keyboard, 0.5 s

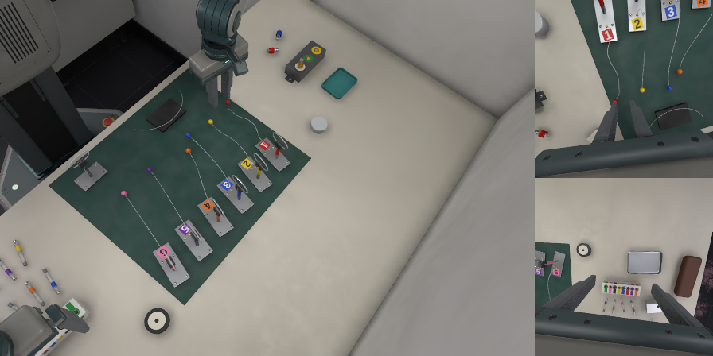R -284 719 10, 0 100 0, -69 0 -72, 128. L -41 831 604, -1 100 0, -75 -1 -66, 27. Camera 869, 8 90 42, 100 -9 0

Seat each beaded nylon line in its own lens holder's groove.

L> a1 r1
